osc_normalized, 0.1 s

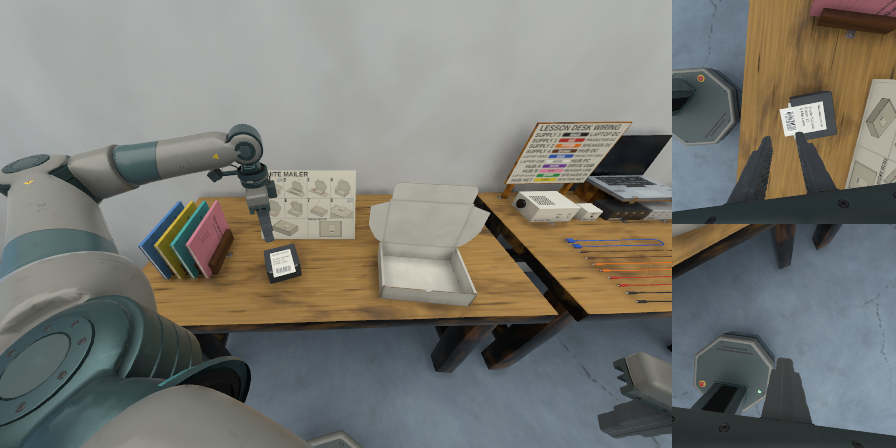R 426 -298 218, 0 0 -100, 1 -100 0, 0. L 426 471 268, 0 0 -100, 65 76 0, 34. Base. Head 33 40. Camera 126 46 708, 64 41 -65, 54 -84 0

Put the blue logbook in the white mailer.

[0.000, 0.000, 0.000, 0.000, 0.000, 0.000, 1.00, -0.036, 0.142, 0.007, -0.001, 0.003, 0.106, 0.47, 0.000, 0.000, 0.000, 0.000, 0.000]
